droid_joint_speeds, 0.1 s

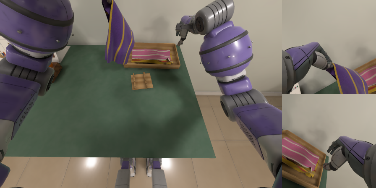R joints 72 28 -25 105 18 -82 31, 645 -194 177, 32 -1 -95, 95 -4 32, 43, tips 15 18 124, 21 76 125, 4 76 125, -12 76 122. L joints 91 27 -35 122 19 -98 43, 585 105 348, 55 -2 -84, -84 3 -55, 0, tips 16 -39 125, 19 -53 126, 5 -48 126, -13 -47 122. Torso joints 408. Base. Head 0 60. Camera 161 0 451, 50 0 -87, 0 -100 0

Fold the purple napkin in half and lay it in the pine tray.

[0.00, 0.00, 0.00, 0.00, 0.00, 0.00, 0.00, 0.55, 0.000, 0.000, 0.000, 0.000, 0.000, 0.000, 0.000, 0.000, 0.000, 0.000, 0.000, 0.000, 0.00, 0.00, 0.00, 0.00, 0.00, 0.00, 0.00, 1.00, 0.000, 0.000, 0.000, 0.000, 0.000, 0.000, 0.000, 0.000, 0.000, 0.000, 0.000, 0.000, 0.000, 0.000, 0.000, 0.00, 0.00, 0.00]
